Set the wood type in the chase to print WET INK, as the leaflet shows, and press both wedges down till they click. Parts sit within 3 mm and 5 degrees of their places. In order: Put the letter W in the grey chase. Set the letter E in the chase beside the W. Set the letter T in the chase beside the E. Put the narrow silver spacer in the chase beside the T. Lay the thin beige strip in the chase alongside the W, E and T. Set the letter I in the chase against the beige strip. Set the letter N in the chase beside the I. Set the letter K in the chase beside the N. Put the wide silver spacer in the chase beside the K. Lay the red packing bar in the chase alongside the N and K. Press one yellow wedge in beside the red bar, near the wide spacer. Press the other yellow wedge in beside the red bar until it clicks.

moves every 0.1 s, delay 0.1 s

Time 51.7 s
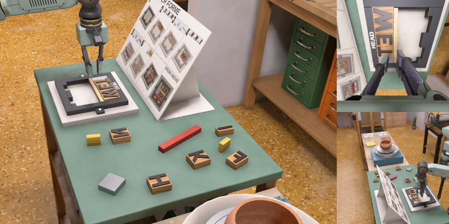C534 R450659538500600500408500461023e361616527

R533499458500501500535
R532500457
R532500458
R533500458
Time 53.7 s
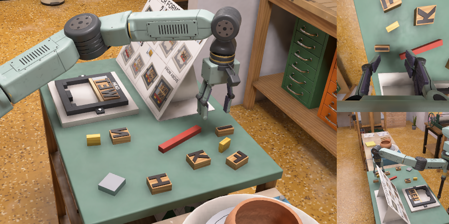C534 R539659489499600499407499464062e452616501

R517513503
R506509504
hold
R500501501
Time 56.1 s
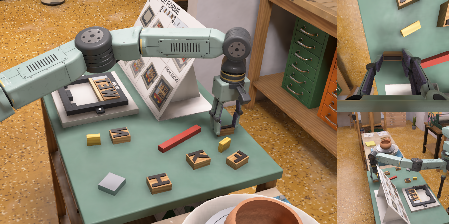C534 R548673490500600500407500464049e459622496

R500490500
R500481500
R497473500
R485468501
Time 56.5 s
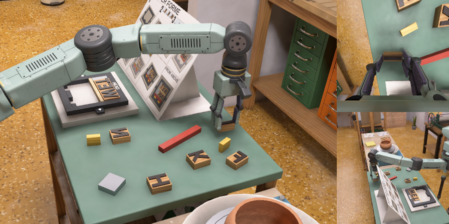C534 R548669490500600500407500464049e459621495

R472468502
R458478503
R448490503499499501500
R445499504
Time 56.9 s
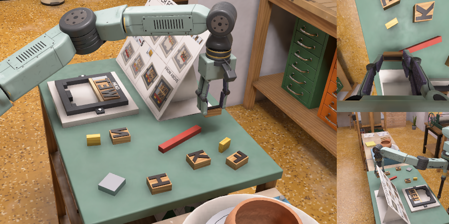C534 R535656491501600501407502464049e449613503

R444501504499499501500
R444500505
R445500506
R445501509
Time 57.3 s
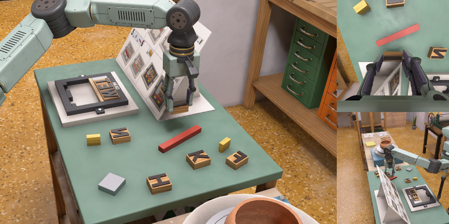C534 R512656492501600501407502463049e428609517

R445501511499499502500e454510523
R446500514e453515522
R448501517
R448500520500499501500
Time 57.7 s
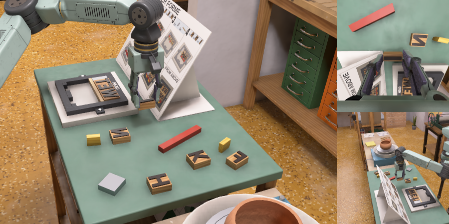C534 R489656497501600500407501462049e407611527

R449500521
R449500522e444502503
R449501522e444502499
R450502523e445506497
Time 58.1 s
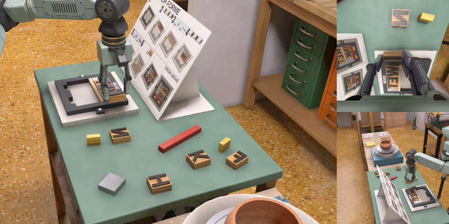C534 R470656504501600500408501462049e384613530

R455504521499499501500
R468507515
R481510509
R492508504
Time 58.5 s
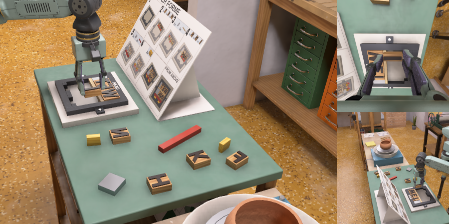C534 R451658512501600500408501461049e364616528

R497504501
hold
hold
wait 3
R500504501
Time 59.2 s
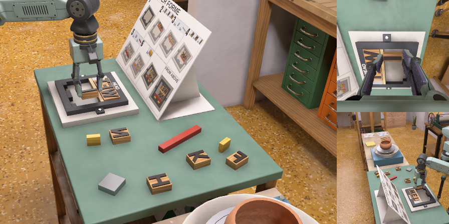C534 R449660513500600500408500461049e362618528

R500508502
R500512501
R500513500
R502511499
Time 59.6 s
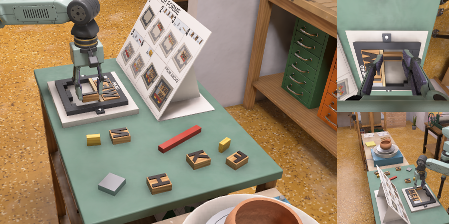C534 R449664513500600500408500461049e362619528

R504507499
R504504498
hold
hold
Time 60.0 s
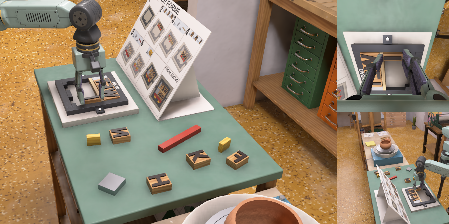C534 R450667513500600500408500461049e363621529

R500501500
hold
hold
hold
R500499500500500500510
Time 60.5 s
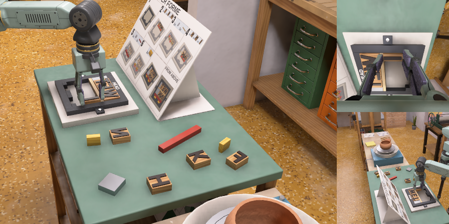C534 R450667513500600500408500461049e363621529

R500500500500500500505
R500500500
hold
R500498500
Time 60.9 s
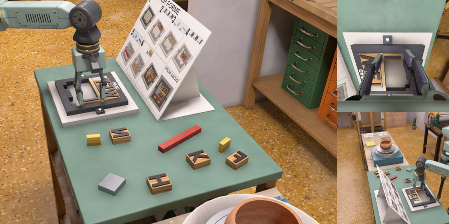C534 R450667513500600500408500461054e363621529

R500493500
R502487498
R505480492
R513482481500501500508
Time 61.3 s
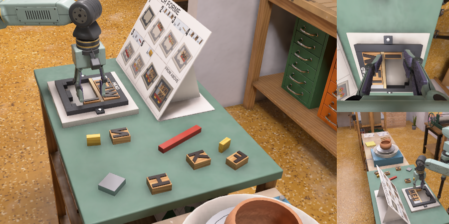C534 R451663512500600500408500461054e363619529

R523490467
R531497457500502500500
R533500454500503500500
R532502453
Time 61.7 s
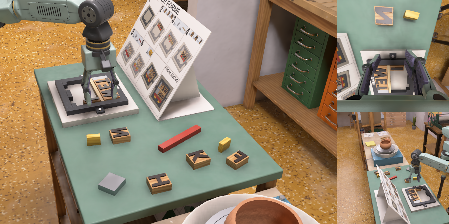C534 R461659498500600500407500463062e375613529

R531504454500502500500
R525508464e544504499
R517512477e530514503
R508513489499501499500e515514503
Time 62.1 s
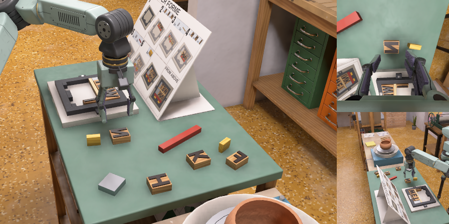C534 R473661481499600501406500465062e396610528

R502507497
R500503500
hold
hold
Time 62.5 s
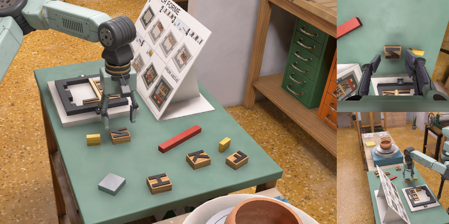C534 R474664480500600500406500466062e400613529

hold
R500508500
R501517500
R501521500
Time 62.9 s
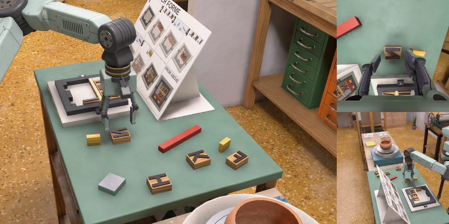C534 R475667480500600500406500466062e399614529

R500518500
R500511500
R500504500
R500501500
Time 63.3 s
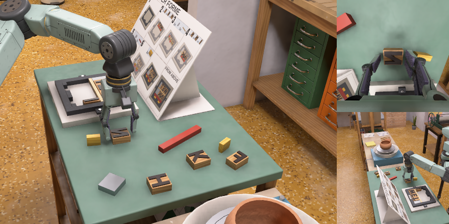C534 R475673480500600500406500466062e400617530

R500500500500501500477
R500500500
R500501500500500500500
hold
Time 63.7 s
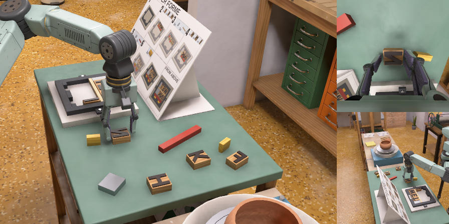C534 R475673480500600500406500467055e400617530

hold
hold
hold
hold
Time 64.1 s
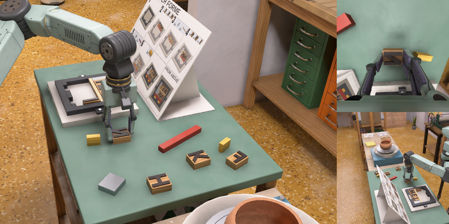C534 R475673480500600500406500466049e400617530

hold
hold
R500496500
R500490500
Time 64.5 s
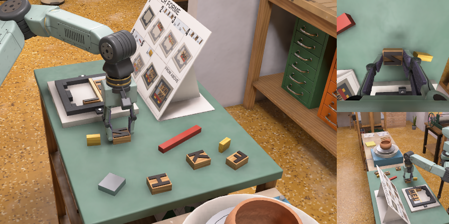C534 R475673480500600500406500466049e400617530

R500482500
R499475502
R494469510
R487467519500499500500
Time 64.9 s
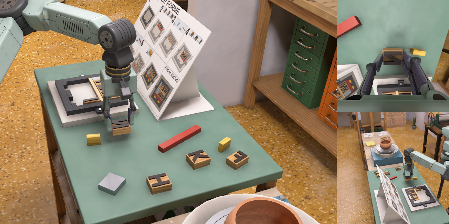C534 R474664480500600500406500466049e399614530

R479478530
R474491537500498501500
R472499541500498501500
R472500543
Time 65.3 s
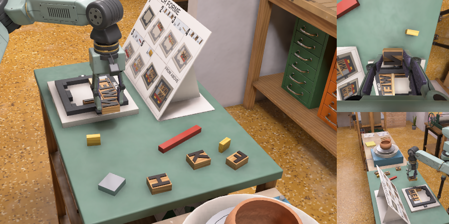C534 R465656494500600500407500464049e387614530

R471500543501498500500e456502496
R472501541e456494491
R473503540500498500500e461500492
R476505535500498501500
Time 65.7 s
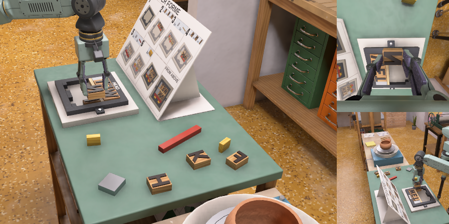C534 R453657511501600500407501462049e368616529

R483508525
R492509512
R498507504
hold
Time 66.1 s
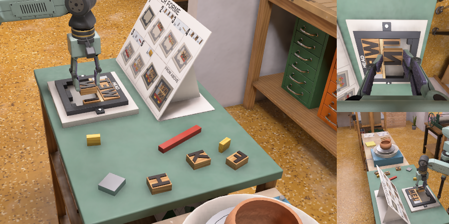C534 R446659520500600500408500461049e359620528

hold
R500500500
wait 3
R500504500
R499508500
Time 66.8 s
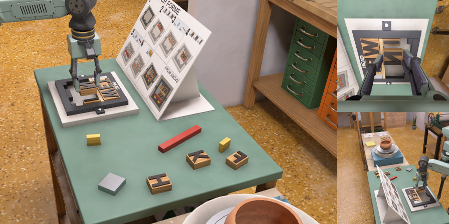C534 R446660520500600500408500461049e359620528

R499511500
R500512500
R502510499
R504507499
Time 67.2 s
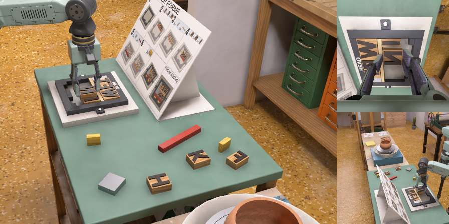C534 R446665520500600500408500461049e358622528

R504504498
hold
R501500499500500499500
R500500500
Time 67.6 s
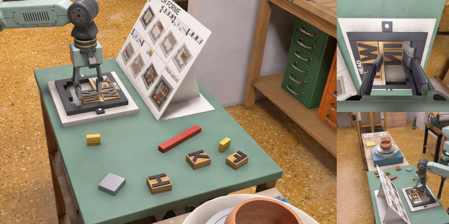C534 R447667520500600500408500461049e359623529

hold
hold
R500500500500500500510
R500500500500500500505
hold
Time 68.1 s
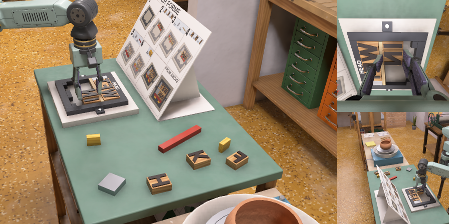C534 R447667520500600500408500461049e359623529

hold
R500497500
R500493500
R502487499
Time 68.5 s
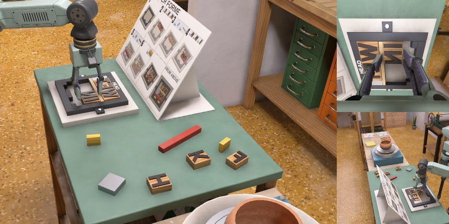C534 R447666520500600500408500461054e359623529

R505482495
R515483488500499500508
R528490477
R537497470500499501500
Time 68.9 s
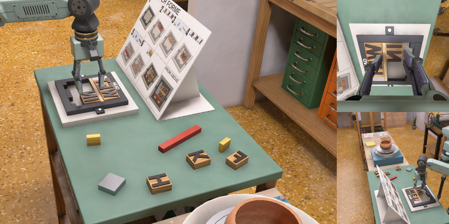C534 R449661518501600500408501460054e363619529

R541500467
R541500467500499500500
R540500467500499499500
R540500467500499499500
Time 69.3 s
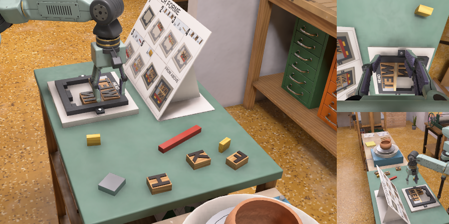C534 R467659504499600500409499459062e382613530

R540500468500499499500
R540500468500499499500
R541500467500499499500
R540500467500499499500e548503487
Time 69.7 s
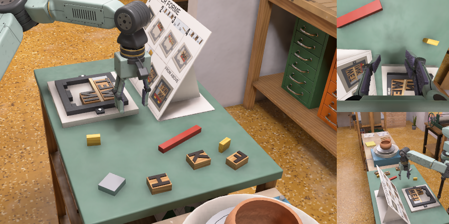C534 R482659492499600500409500458062e403609527

R540500468500499499500e550510486
R541500467500499499500e548508482
R541500467500498499500
R540500467
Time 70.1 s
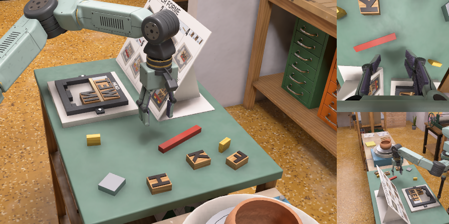C534 R502659477500600500410500456062e424611521

R541500467
R540503468500499499500
R537506471
R529510477500499499500
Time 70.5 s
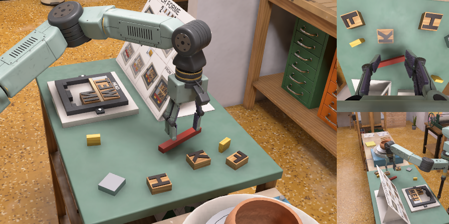C534 R519659463499600500411500455062e442611509

R516512487
R507511495
hold
R500502500
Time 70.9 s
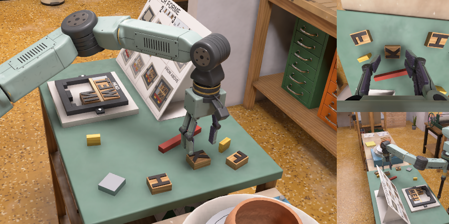C534 R527663457500600500411500454062e451614502

R500501501
hold
hold
hold
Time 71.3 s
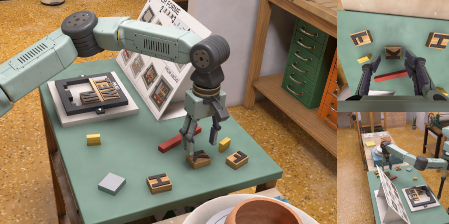C534 R528664457500600500411500454062e450614502

R500509500
R500517501
R500521501
R500518500
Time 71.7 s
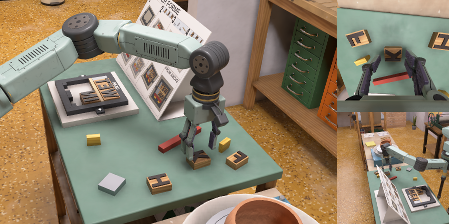C534 R528669457500600500411500454062e451616503

R500511500
hold
R500501500
R500500500500500500477
R500501500
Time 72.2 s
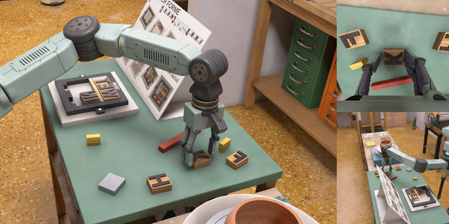C534 R528673457500600500411500454062e451618504

hold
hold
hold
hold
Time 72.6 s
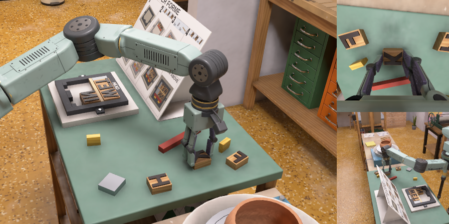C534 R528673457500600500411500454049e451618504

hold
hold
hold
hold
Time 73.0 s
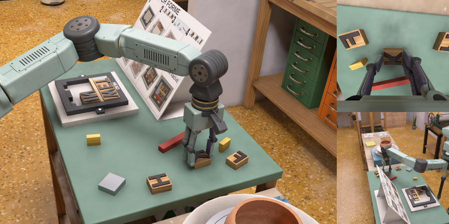C534 R528673457500600500411500454049e451618504

R500495500
R500490500
R499480500
R497473502500498500500
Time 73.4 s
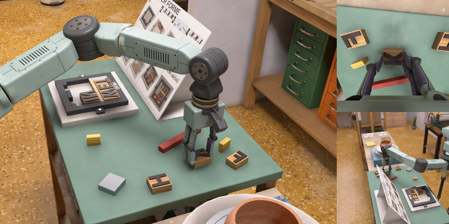C534 R528671457500600500411500454049e451617504

R489468510500488500500
R478467520500477500500
R468479529500468500500
R462492533499461501500e463496530
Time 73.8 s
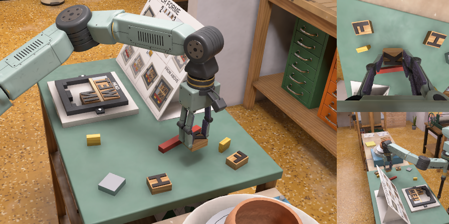C534 R525660460501600500417501444049e445610506

R460499535499458501500e460502531
R460501537500457501500e457500528
R460500536500458501500e458504526
R459500536500457501500e456503523
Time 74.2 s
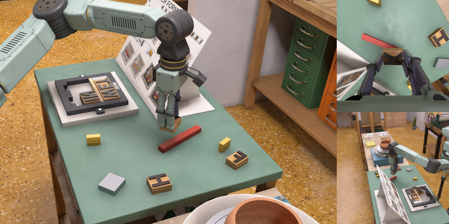C534 R509656473501600500460500408049e427608518

R460501535499458501500
R460501535499458501500e450494513
R460500535500458501500e453505514
R459500536500457501500e452506511
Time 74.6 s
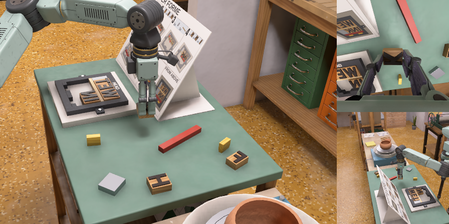C534 R489656490501600500528500404049e407608526

R461500535500459501500
R459500536500458501500
R459500536500458500500e449498499
R459500536500458500500e453510501
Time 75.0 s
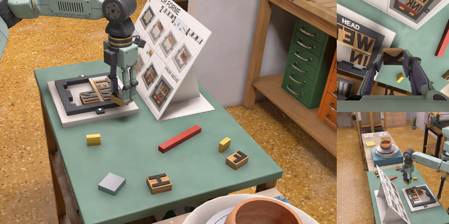C534 R472656505500600500579500439049e385608528

R460501536500458501500e455507497
R461501535500458501500
R461501534500459501500
R463503532500462500500
